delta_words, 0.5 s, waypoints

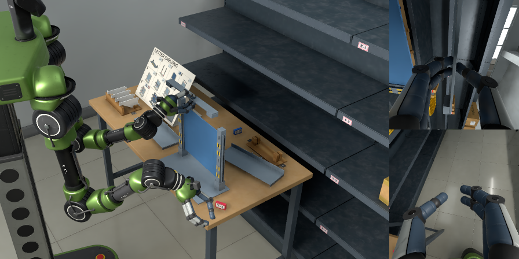R 38 1132 1119, 58 65 -50, -65 0 -76, 23, tips 0 -21 145, 12 19 147, -12 19 147. L -11 1002 1667, 81 9 58, 8 -100 4, 0, tips 0 9 145, 12 -8 146, -12 -8 146. Base. Camera 1421, 0 57 82, 100 0 0

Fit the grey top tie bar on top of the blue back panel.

R away 1 tipaway 0 open 1t500500500i500500500m500500500 L right 39 down 59 away 15 tipaway 2 cw 1 tipright 3t500478489i500526484m500523486 B500500500
